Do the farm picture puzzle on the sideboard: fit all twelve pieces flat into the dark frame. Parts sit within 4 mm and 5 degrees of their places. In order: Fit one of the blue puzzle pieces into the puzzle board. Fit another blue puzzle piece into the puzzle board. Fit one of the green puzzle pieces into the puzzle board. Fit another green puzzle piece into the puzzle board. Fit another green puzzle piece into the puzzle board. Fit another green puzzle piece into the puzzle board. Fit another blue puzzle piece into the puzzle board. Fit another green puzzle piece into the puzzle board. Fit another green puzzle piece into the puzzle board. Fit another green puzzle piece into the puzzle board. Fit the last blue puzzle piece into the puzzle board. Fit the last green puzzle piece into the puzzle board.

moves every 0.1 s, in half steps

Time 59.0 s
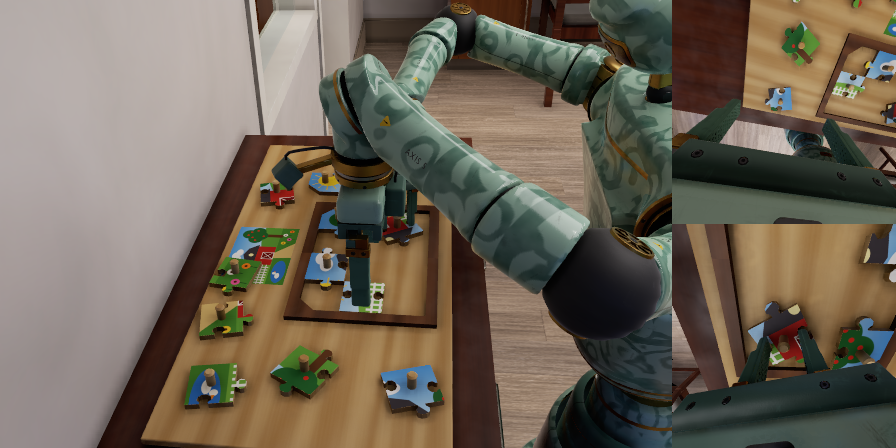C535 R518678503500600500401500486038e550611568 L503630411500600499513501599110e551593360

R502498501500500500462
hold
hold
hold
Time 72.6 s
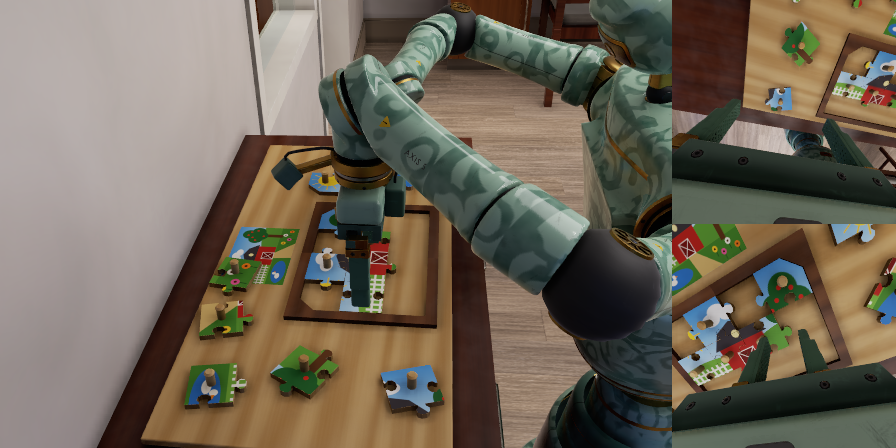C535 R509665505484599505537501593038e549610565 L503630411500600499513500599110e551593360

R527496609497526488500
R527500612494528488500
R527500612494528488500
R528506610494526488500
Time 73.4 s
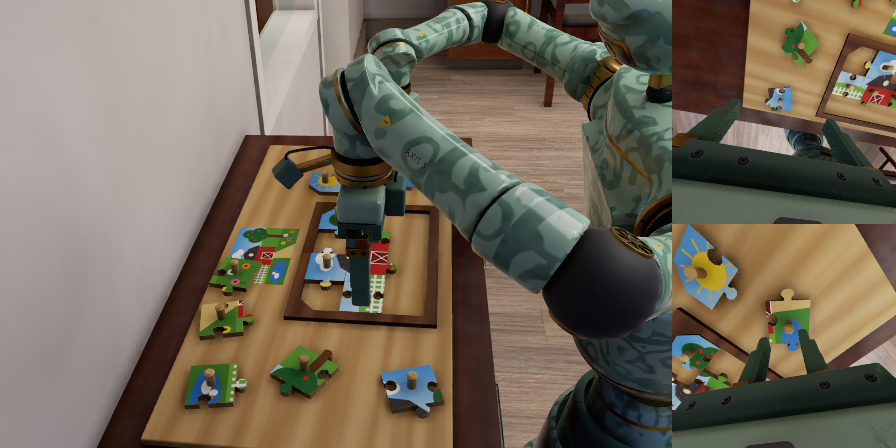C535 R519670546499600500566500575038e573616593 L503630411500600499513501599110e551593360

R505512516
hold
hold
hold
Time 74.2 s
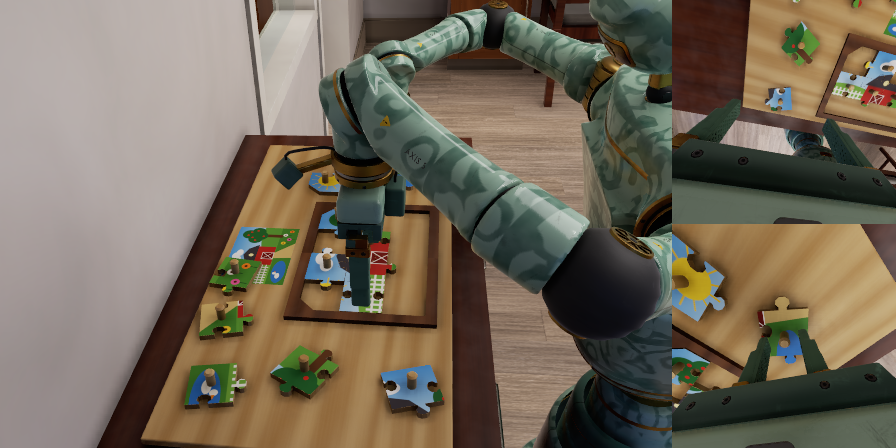C535 R518676547500600500567500574038e574619594 L503630411500600499513501599110e551593360

R500518500
hold
hold
hold
R503500500500500500462
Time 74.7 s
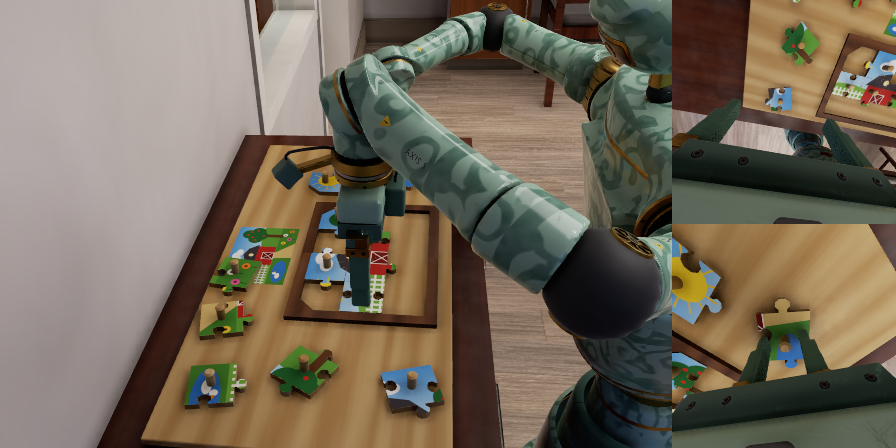C535 R518678547500600500567500574038e574620594 L503630411500600499513501599110e551593360

hold
hold
R500498500
R500486500
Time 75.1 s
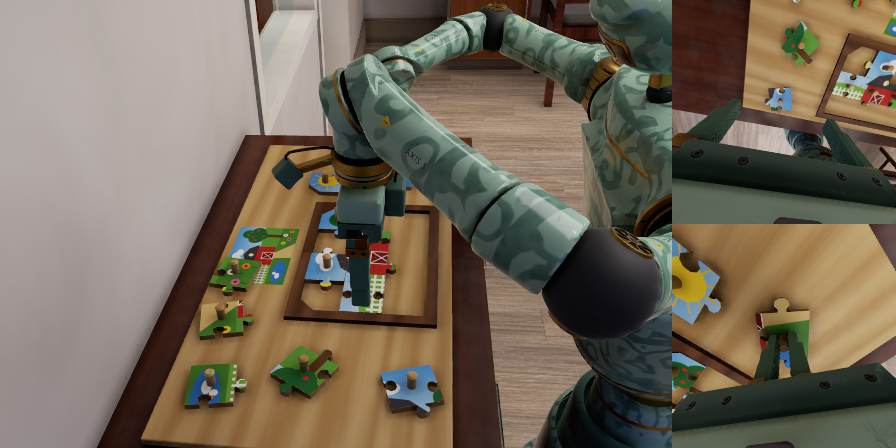C535 R518678547500600500567500574013e574621594 L503630411500600499513501599110e551593360

R501464498
R502448487500502500500
R502446470500510500500
R502456440500518500500
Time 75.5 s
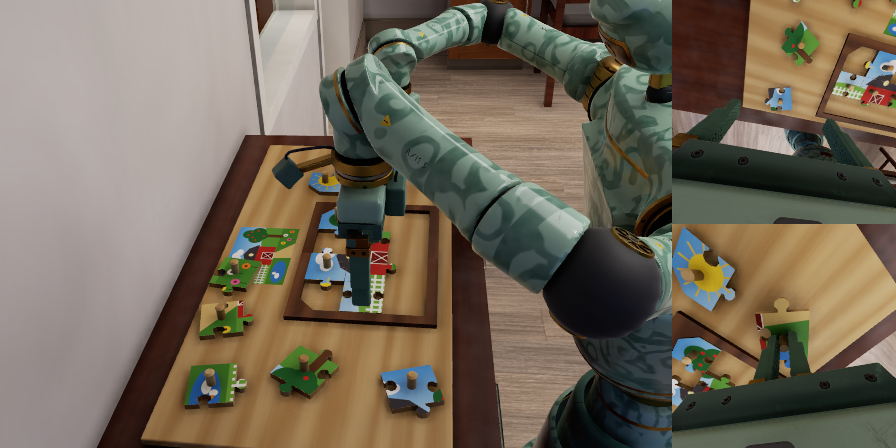C535 R519668543500600500570500571013e572616593 L503629411500600499513501599110e551593360

R503472411500528500500
R504486389501534498500
R504494379500536500500
R505498375500538500500
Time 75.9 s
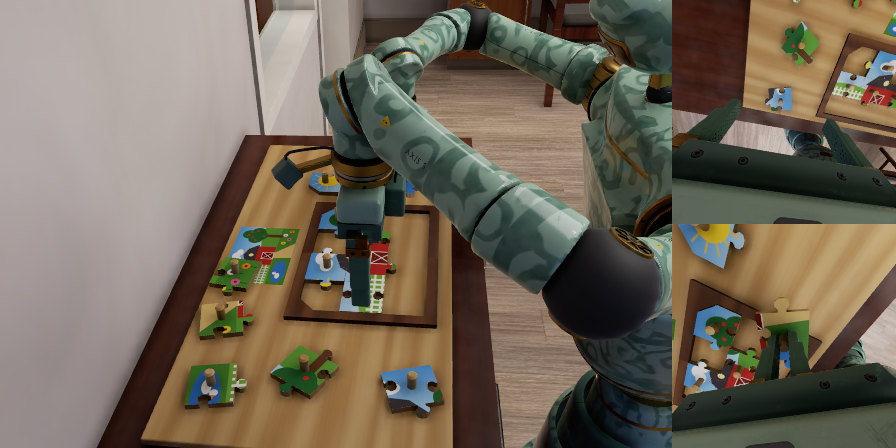C535 R519665519500600501585500552013e560615582 L503630411500600499513501599110e551593360

R505500375498538499500
R505500375498538499500
R503500374499540502500
R504500376499538502500
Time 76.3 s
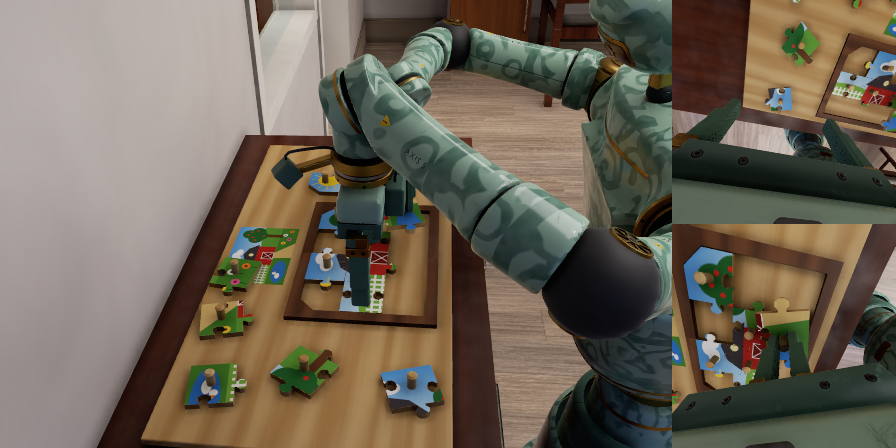C535 R520665492501600501597499526013e546616562 L503630411500600499513501599110e551593360

R505500382499536502500
R504504399499532502500
R503514425499524502500
R500528456499514502500
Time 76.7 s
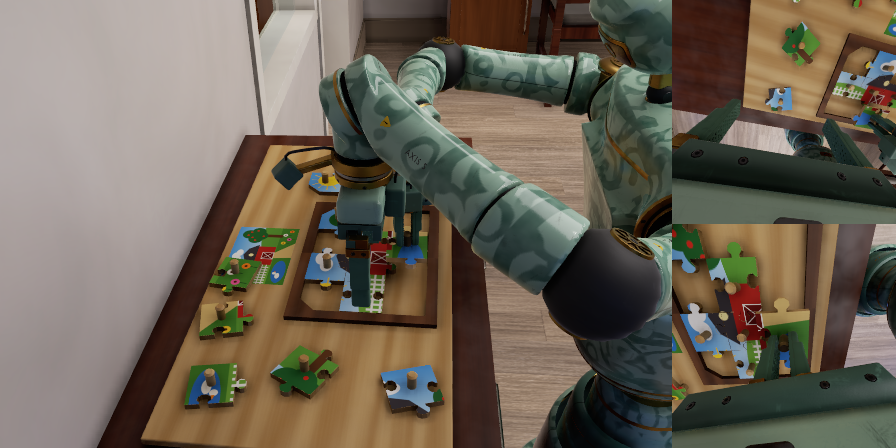C535 R521667473500600501600500506013e540619544 L503630411500600499513501599110e551593360

R500542483
R500540497
R500522500
R500506500
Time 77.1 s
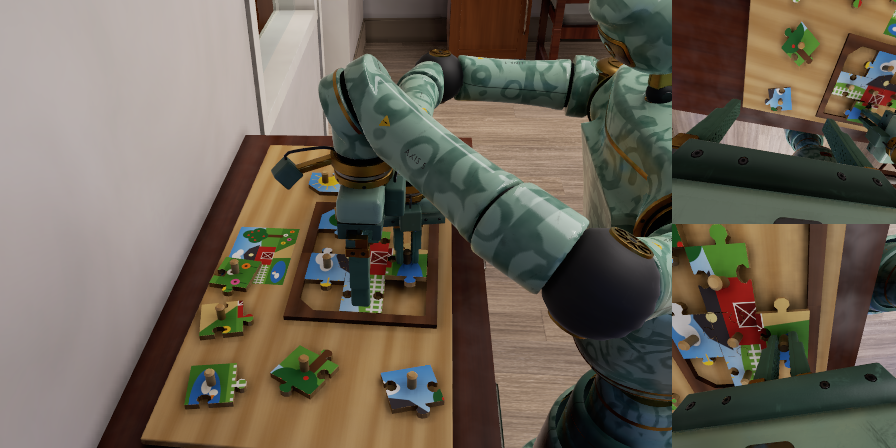C535 R521674472500600500600500504013e539623542 L503630411500600499513501599110e551593360

R502500501500500500500
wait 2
R500498500
R500500500
R500506500
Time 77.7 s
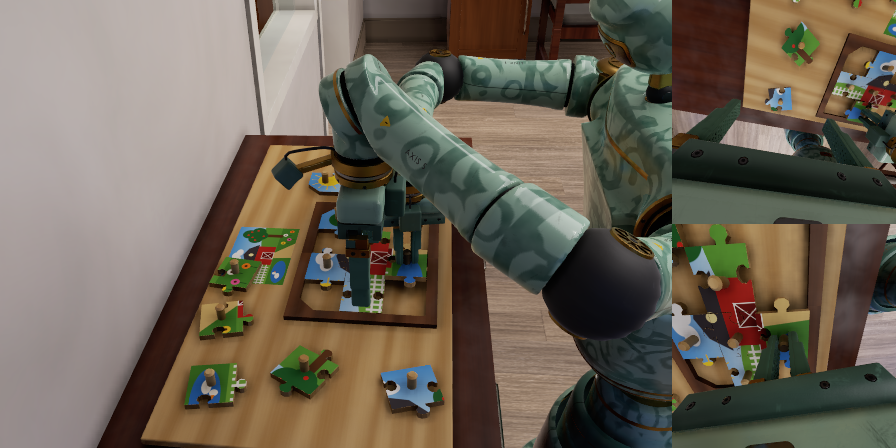C535 R520674472500600500600500504013e539624542 L503630411500600499513501599110e551593360

R500508500500498500500
R500506500
R503506500
R503506500
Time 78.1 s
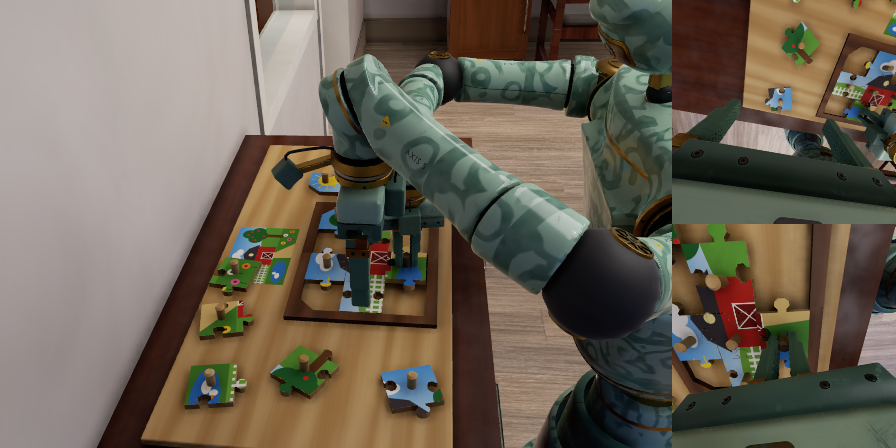C535 R520676472500600500600500505013e539625542 L503630411500600499513501599110e551593360

R502506501
R500506500
R500508500
R502508501
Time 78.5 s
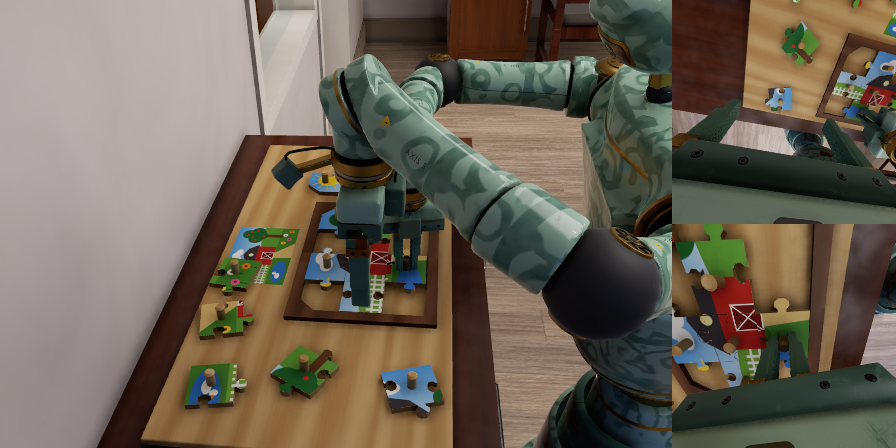C535 R520677472500600500600500505013e539626542 L503630411500600499513501599110e551593360

hold
hold
hold
hold
R503500500500500500525
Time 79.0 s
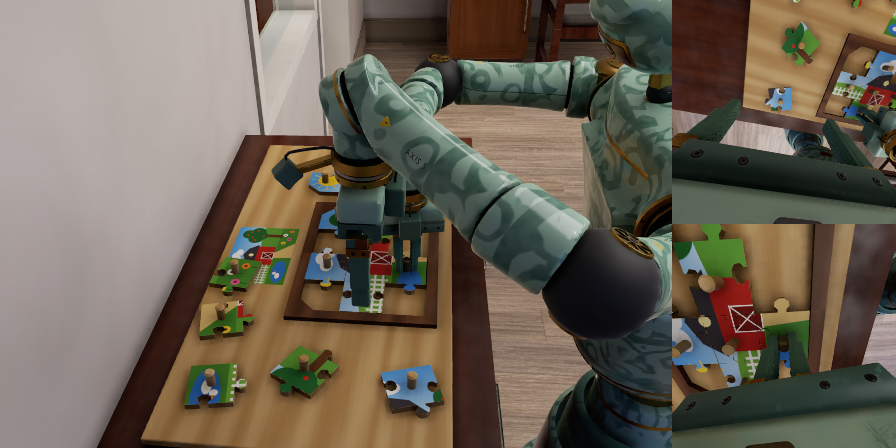C535 R520678472500600500600500505014e539626542 L503630411500600499513501599110e551593360

hold
hold
R500500500
R500486500
R500464500
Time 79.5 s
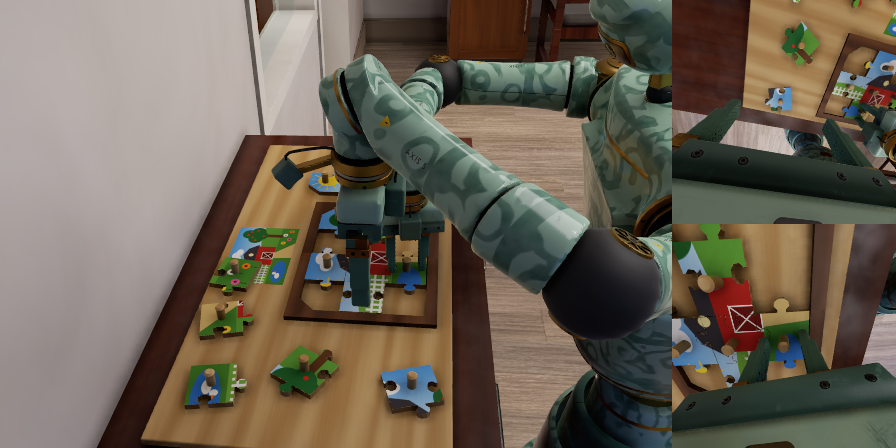C535 R520677472500600500600500505038e539626542 L503630411500600499513501599110e551593360

R497448510497502500500
R489446529497504500500
R473456557496506499500
R457472585493508500500
